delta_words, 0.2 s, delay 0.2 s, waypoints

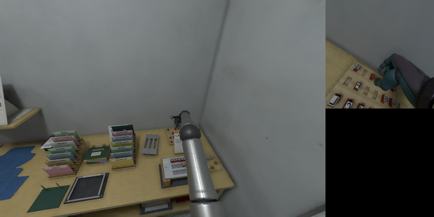R 128 711 809, -9 100 1, -16 -2 99, 13, tips 15 27 124, 15 67 125, 7 43 74, -10 40 66, -21 39 59. Base. Camera 785, 0 54 84, 100 0 0

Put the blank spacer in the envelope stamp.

R down 23 away 5 tipaway 0 close 1t500500500i500500500m500500500r500500500l501500499 B499500500
